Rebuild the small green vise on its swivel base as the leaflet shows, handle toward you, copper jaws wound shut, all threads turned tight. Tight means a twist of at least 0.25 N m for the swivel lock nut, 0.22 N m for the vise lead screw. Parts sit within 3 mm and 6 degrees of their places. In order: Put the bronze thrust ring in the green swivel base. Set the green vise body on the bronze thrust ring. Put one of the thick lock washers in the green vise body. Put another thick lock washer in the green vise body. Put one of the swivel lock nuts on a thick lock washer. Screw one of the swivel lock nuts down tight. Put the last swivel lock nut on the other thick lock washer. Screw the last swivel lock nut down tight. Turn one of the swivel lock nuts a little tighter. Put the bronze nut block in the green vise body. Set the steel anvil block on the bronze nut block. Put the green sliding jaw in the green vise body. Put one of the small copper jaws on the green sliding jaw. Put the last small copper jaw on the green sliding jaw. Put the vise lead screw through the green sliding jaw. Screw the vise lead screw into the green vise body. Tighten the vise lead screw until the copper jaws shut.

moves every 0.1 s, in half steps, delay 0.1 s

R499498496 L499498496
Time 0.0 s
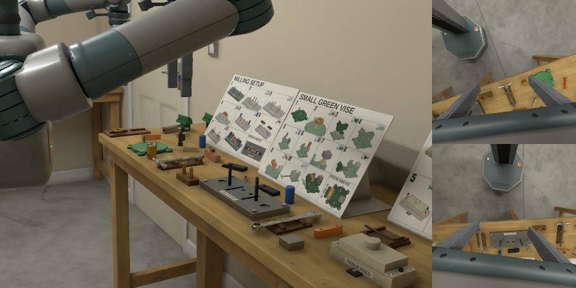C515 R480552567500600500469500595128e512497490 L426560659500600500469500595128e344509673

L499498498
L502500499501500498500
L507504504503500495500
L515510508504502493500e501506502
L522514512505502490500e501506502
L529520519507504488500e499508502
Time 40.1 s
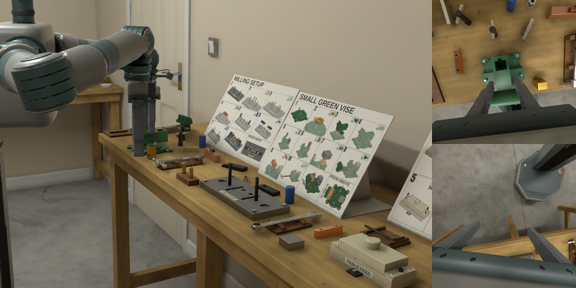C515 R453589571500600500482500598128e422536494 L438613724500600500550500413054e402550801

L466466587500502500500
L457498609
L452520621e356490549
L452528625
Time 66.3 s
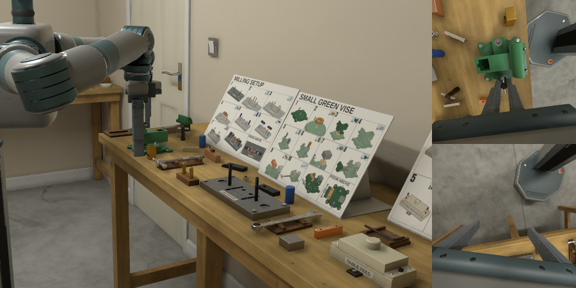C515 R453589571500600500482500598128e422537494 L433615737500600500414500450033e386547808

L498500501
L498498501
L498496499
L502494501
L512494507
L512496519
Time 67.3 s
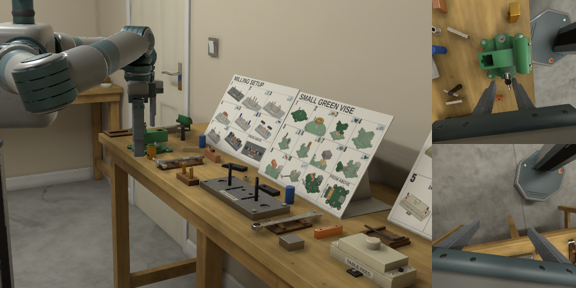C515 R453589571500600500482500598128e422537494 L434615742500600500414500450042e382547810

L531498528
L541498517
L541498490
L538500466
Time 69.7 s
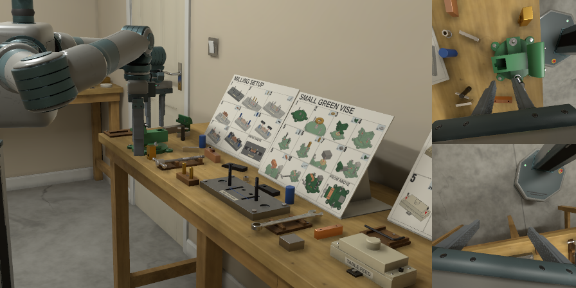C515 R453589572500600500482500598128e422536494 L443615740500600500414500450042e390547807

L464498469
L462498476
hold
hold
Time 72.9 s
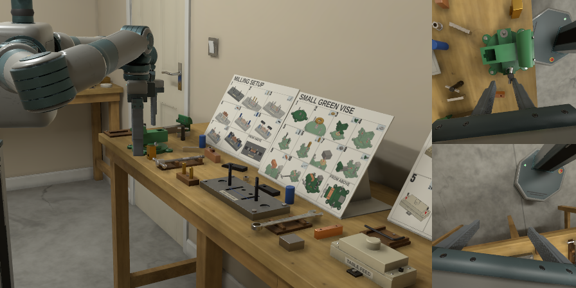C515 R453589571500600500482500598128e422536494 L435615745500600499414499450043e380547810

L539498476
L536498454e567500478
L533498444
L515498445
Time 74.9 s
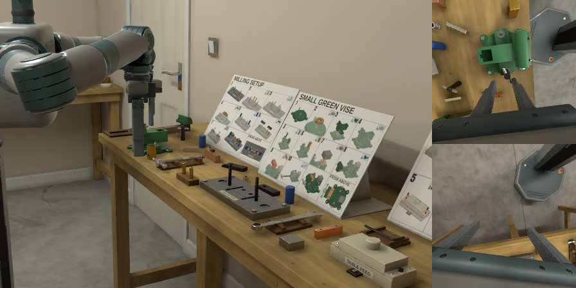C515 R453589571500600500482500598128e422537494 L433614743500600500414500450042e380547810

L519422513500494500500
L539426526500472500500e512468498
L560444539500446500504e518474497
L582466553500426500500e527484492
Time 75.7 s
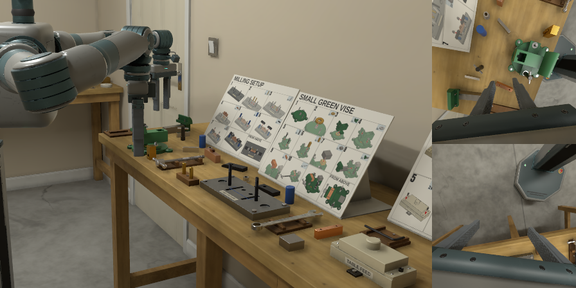C515 R453589571500600500482500598128e422536494 L450600754499600499446499416046e385540809

L586528556502418499500
L565554543501440498500
L547572532
L527574519
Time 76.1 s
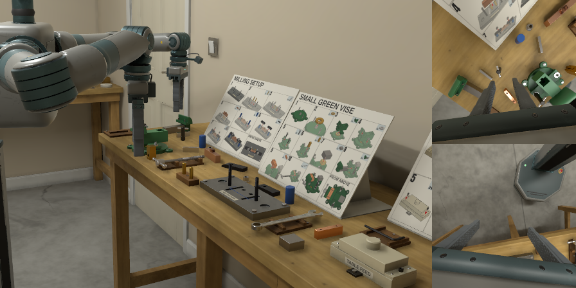C515 R453589571500600500482500598128e422536494 L465603763499600499487499401046e392542806

L514562511
L504540505
L501520502
hold
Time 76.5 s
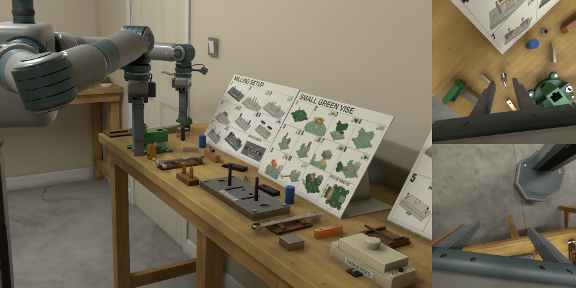C515 R453589571500600500482500598128e422536494 L468614765500600500493500400046e393546806

hold
hold
L498510499500500500484
L498524499
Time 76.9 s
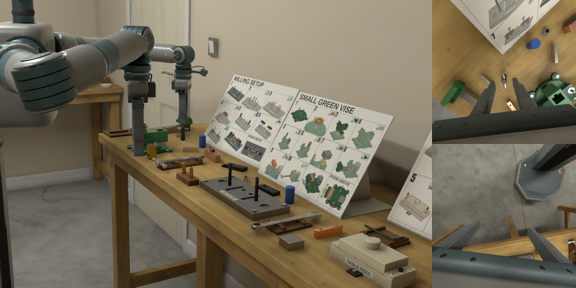C515 R453589571500600500482500598128e422536494 L468615765500600500493500400046e393547806

L498538499
L498544499
L498542499
L498534501
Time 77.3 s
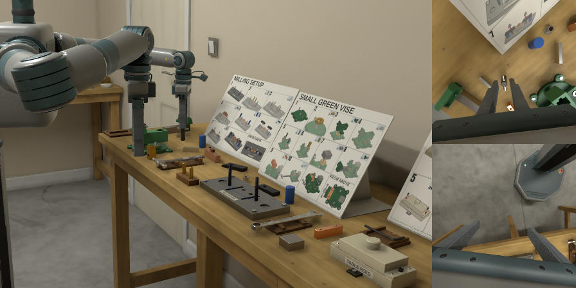C515 R453589571500600500482500598128e422536494 L468621765500600500493500400030e393549805

L498522501
hold
hold
L498498499500500500470
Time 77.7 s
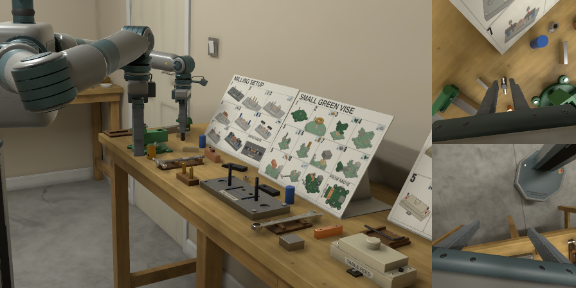C515 R453589571500600500482500598128e422536494 L468625765500600500493500400030e393551805

L498498499
hold
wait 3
L498480501e506488498
L498458501e502478501
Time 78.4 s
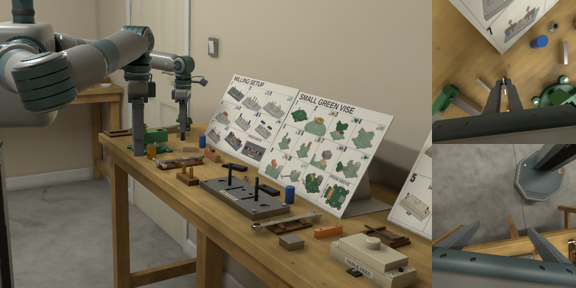C515 R453589571500600500482500598128e422536494 L468625765500600500493500400015e393551805

L498424501
L498398499
L495376489
L489368478500502500500
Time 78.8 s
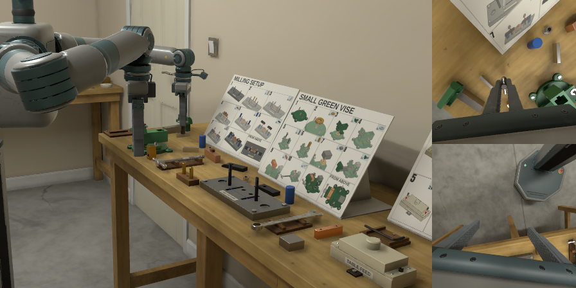C515 R453589571500600500482500598128e422537494 L468616765500600500493500400015e393547806

L481378456500518500500
L471396431500536500500
L459426404501556502500e530466487
L451452385501568502500
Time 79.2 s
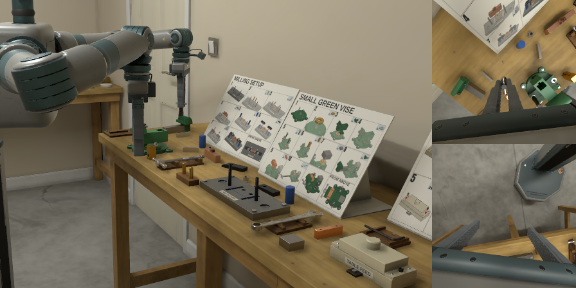C515 R453589571500600500482500598128e422537494 L466596760501600500485500401015e394540805

L446474374501572502500
L445488370500574500500
L444498368500574500500
L444508368498574501500
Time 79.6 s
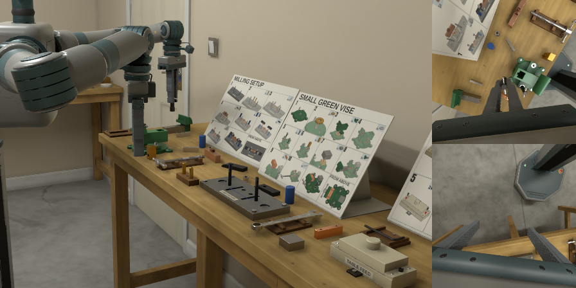C515 R453589571500600500482500598128e422536494 L458590741501600501450501413015e401536802

L446528376499574502500
L452550389499568502500e568526457
Re504502501 L462576415498548501500e552540466
L472594440498526501500e534552475
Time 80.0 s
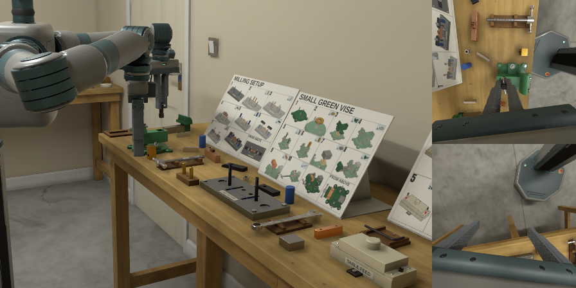C515 R453589571500600500482500598128e422536494 L450594721500600501420501440015e412538796

L482588468e515554487
L489572484e505546494
L494544495e499528498
hold
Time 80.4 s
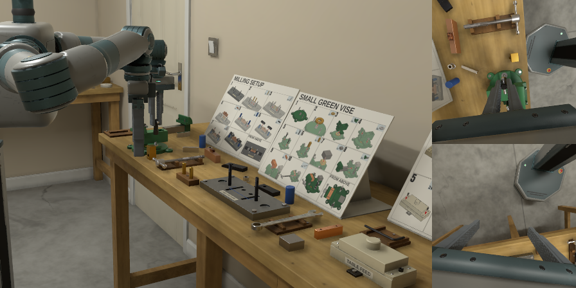C515 R453589571500600500482500598128e422536494 L447608714500600500414500449015e416546792

hold
hold
hold
hold
L498502501
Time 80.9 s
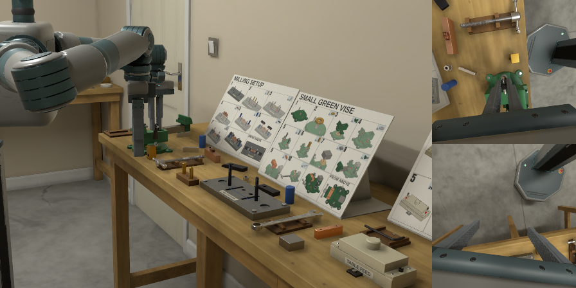C515 R453589571500600500482500598128e422536494 L447611713500600500414500449015e415547792

L498508499
L498512499
L498514499
L498514501
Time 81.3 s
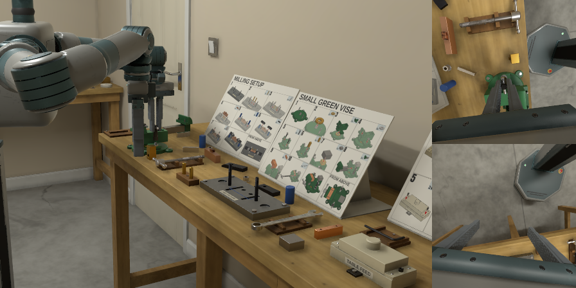C515 R453589571500600500482500598128e422536494 L447612713500600500414500449015e416548792

L498512501
L498512501
L498508501
hold
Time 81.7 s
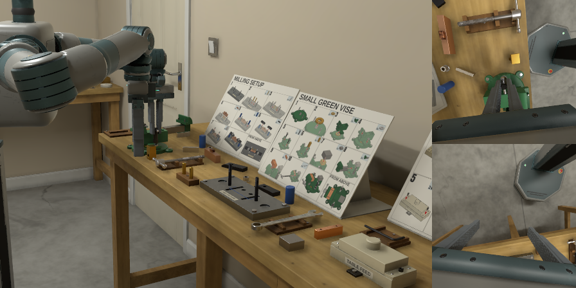C515 R453589571500600500482500598128e422536494 L447615713500600500414500449015e415550792

hold
hold
L498500501500502500527
hold
hold
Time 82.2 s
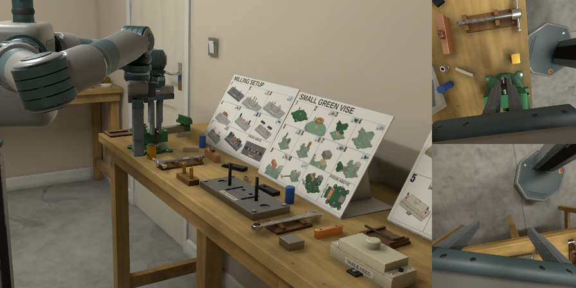C515 R453589571500600500482500598128e422536494 L447615713500600500414500450024e415550792

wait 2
L498496501
L499494502
L506494507
L512496513
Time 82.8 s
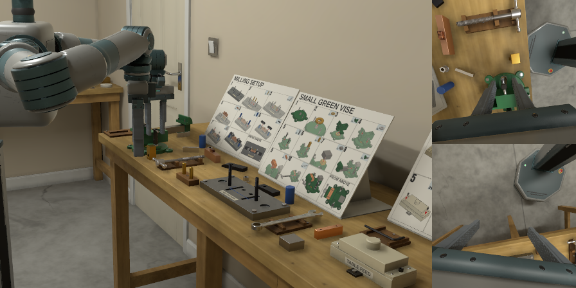C515 R453589571500600500482500598128e422536494 L447615713500600500413500450042e415550792

L504496528
L491498540
L496498543
L510498539
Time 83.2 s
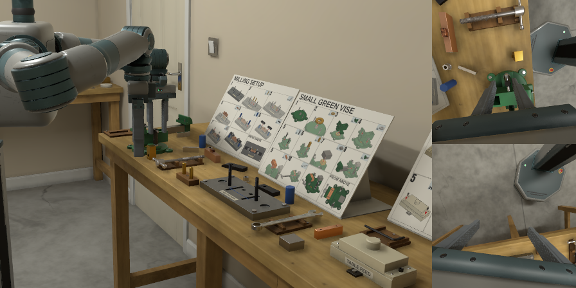C515 R453589571500600500482500598128e422536494 L448614717500600500413500450042e413550794

L526498532
L535500525
L541498504
L541500477
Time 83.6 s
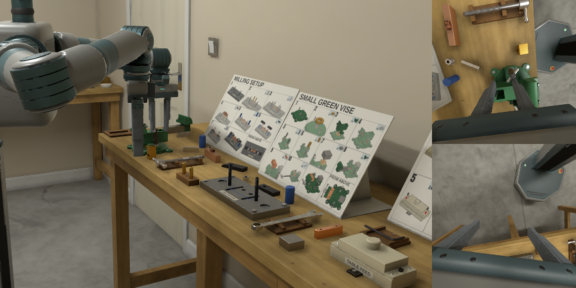C515 R453589571500600500482500598128e422536494 L450614722499600500413499450043e410549796

L537498456
L533498444e558500458
L516498447e545498468
L489498457
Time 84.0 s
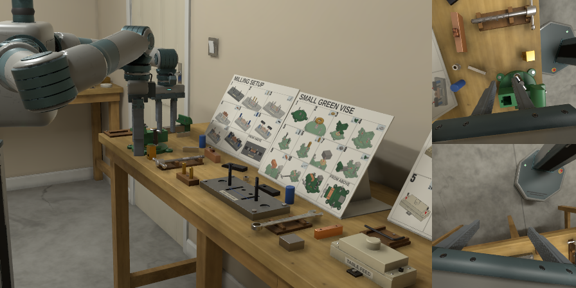C515 R453589571500600500482500598128e422536494 L457615718500600500413500450042e416550792

L469498467
L460498477
L455498497
L456498521
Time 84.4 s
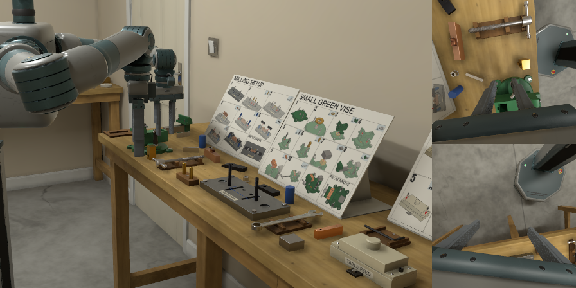C515 R453589571500600500482500598128e422537494 L455615712500600501413501450042e420550789

L457498544
L461498558
L479498556
L505500544
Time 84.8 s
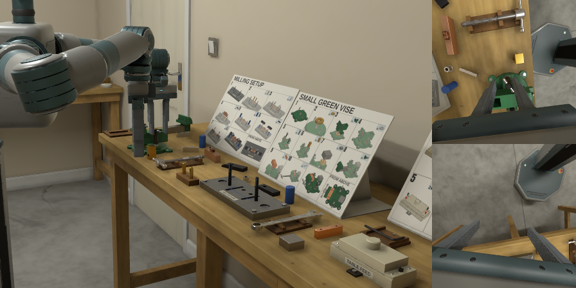C515 R453589571500600500482500598128e421537494 L449614716500600500413500450042e414550794

L527500534
L537500525
L541498504
L539498478
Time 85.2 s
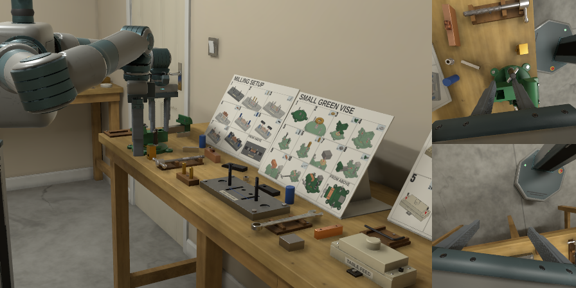C515 R453589571500600500482500598128e422537494 L450615722500600500413500450043e410550796

L537498456e550498466
L533498444
L516498447
L491498457
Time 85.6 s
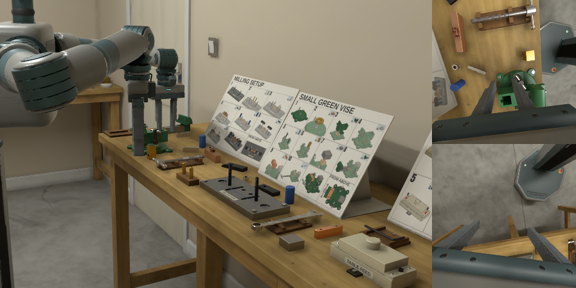C515 R453589572500600500482500598128e422536494 L456615718500600500413500450042e416549792

L470498469
L461498474
L465498479
hold
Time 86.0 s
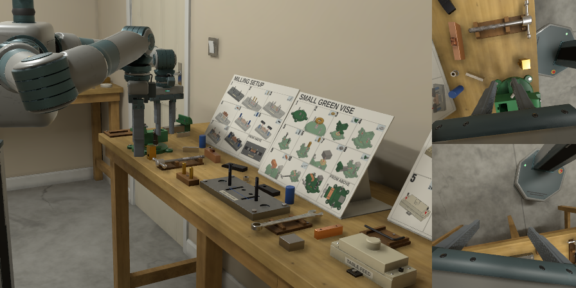C515 R453589571500600500482500598128e422536494 L455615712500600501413501450042e420550789

hold
hold
hold
hold
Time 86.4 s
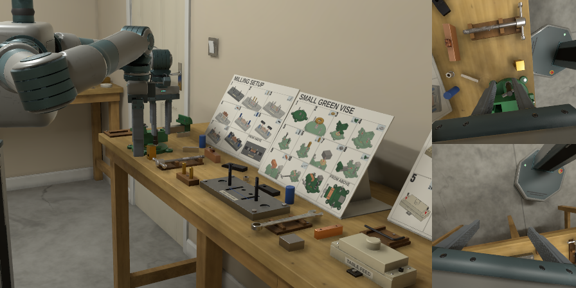C515 R453589571500600500482500598128e422536494 L452614710500600500413500450042e420550788

hold
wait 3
L487498520
L476498538
L467498556
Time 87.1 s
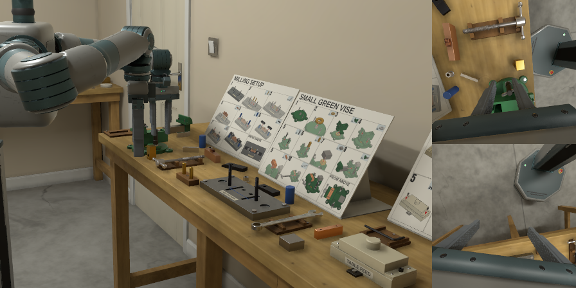C515 R453589571500600500482500598128e422536494 L451615711500600500413500450043e419550789

L466500562
L484500557500500500500
L507500544
L526498532
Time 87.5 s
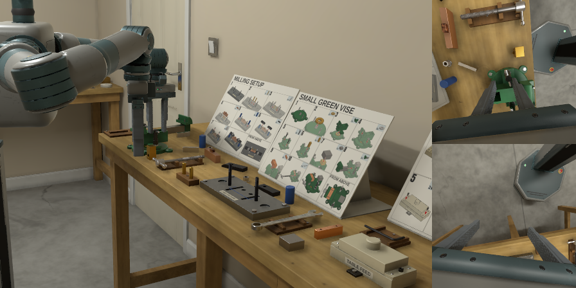C515 R453589571500600500482500598128e422536494 L448615720500600499413500450042e411550796

L537498525
L540498501
L539498476e543496470
L536498454e557494460
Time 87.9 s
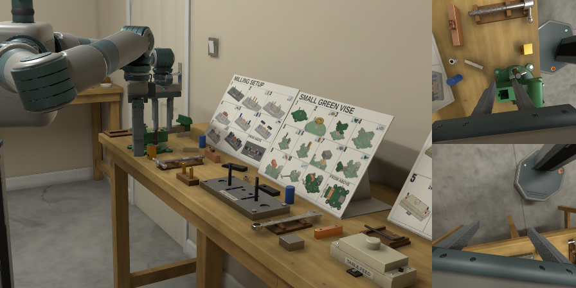C515 R453589571500600500482500598128e422536494 L453615722499600500413499450042e410550796

L532498445e560498455
L514498448
L489498457
L468498470
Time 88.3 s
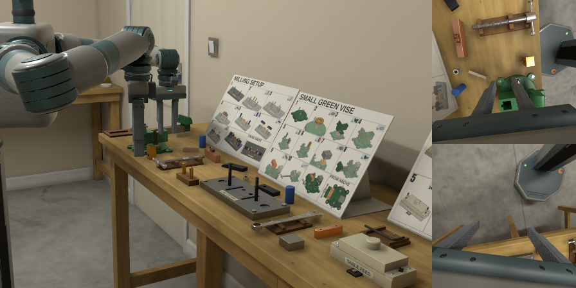C515 R453589571500600500482500598128e422537494 L457615715499600500413500450042e418549790

L460498478
L456498499
L457498523
L457500546
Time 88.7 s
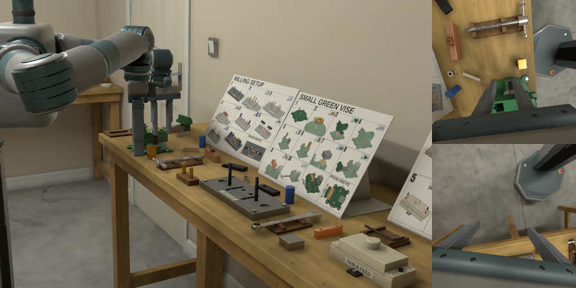C515 R453589571500600500482500598128e422537494 L452614712501600500413501450042e419550789

L461500560
L481500556
L507498544
L528498531
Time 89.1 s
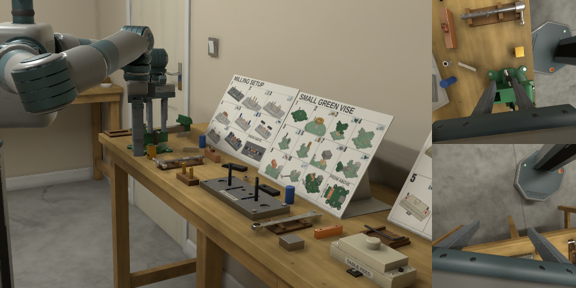C515 R453589571500600500482500598128e422537494 L448615720500600499413500450042e411550796

L538498522
L540498501
L539498476
L537498456e555496461
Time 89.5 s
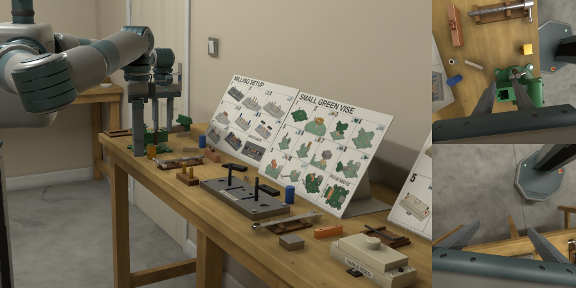C515 R453589571500600500482500598128e422537494 L453615722499600500413499450042e410550796

L532498447
L514498448
L487498458
L467498468
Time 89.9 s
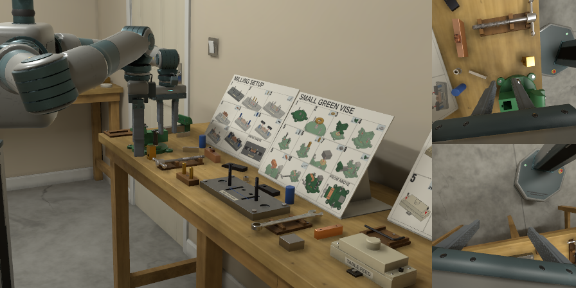C515 R454589571500600500482500598128e422537494 L457615714500600500413500450042e418549790

L458498479
L456498499
L455500524
L457500546
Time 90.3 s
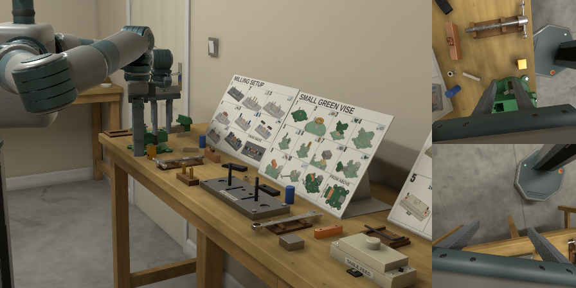C515 R453589571500600500482500598128e422537494 L452614712501600500413501450042e419550789

L459500558
L471500548
hold
L493498511
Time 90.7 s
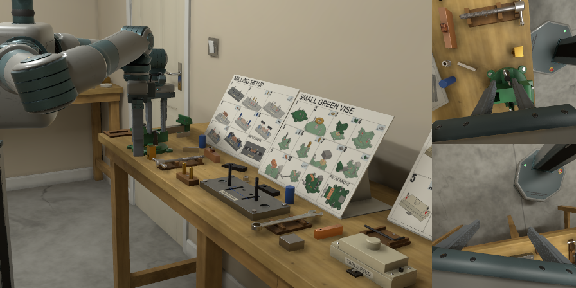C515 R453589571500600500482500598128e422537494 L447615719500600500413500450042e411550796

hold
hold
hold
L498484501
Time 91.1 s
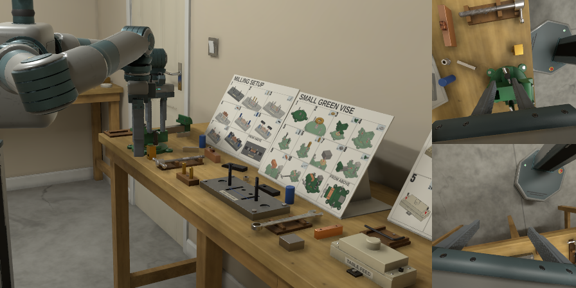C515 R453589571500600500482500598128e422537494 L446614720500600500413500450042e409550796

L498468501
L499442498
L498426492500496500500
L499428482500478500500e525456484
